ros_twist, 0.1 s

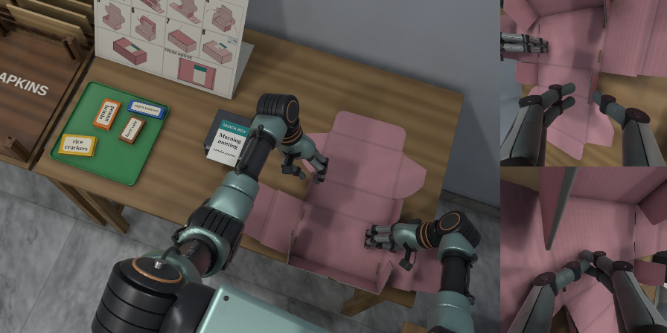R 445 -69 14, -18 59 -79, -1 80 60, 0, tips 0 1 142, 12 4 146, -12 7 145. L 514 136 102, -12 -46 -88, -16 88 -44, 24, tips 0 21 145, 12 -20 146, -12 -20 147. Base. Camera 59 91 1279, 33 15 -93, 41 -91 0

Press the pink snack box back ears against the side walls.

right_twist: {linear: {x: 0.000, y: 0.000, z: 0.000}, angular: {x: 0.00, y: 0.00, z: 0.00}}
right_gripper: {position: 0.001}
right_thumb: {thumb_x: 0.000, thumb_y: 0.000, thumb_z: 0.000}
right_index: {index_x: 0.000, index_y: 0.000, index_z: 0.000}
right_middle: {middle_x: 0.000, middle_y: 0.000, middle_z: 0.000}
left_twist: {linear: {x: 0.000, y: 0.000, z: 0.000}, angular: {x: 0.00, y: 0.00, z: 0.00}}
left_gripper: {position: 0.024}
left_thumb: {thumb_x: 0.000, thumb_y: 0.000, thumb_z: 0.000}
left_index: {index_x: 0.000, index_y: 0.000, index_z: 0.000}
left_middle: {middle_x: 0.000, middle_y: 0.000, middle_z: 0.000}
cmd_vel: {linear: {x: 0.000, y: 0.000}, angular: {z: 0.00}}
